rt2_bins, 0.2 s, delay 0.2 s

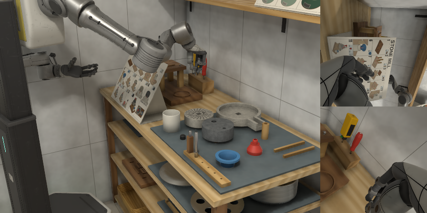R 648 -359 1003, -1 0 -100, 100 5 -1, 3, tips 17 40 134, 26 59 136, 7 59 135, -11 45 66. L 295 62 1035, 20 -85 49, -84 11 53, 104, tips 9 10 133, 25 -112 135, 6 -113 135, -11 -113 131. Base. Camera -583 -1577 1520, 59 72 -37, 76 -65 -3

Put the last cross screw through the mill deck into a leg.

0 144 163 128 128 129 139 255 128 128 128 128 128 128 128 128 128 128 128 128 128 128 128 128 128 128 0 128 128 128 128 128 128 128 128 128 128 128 128 128 128 128
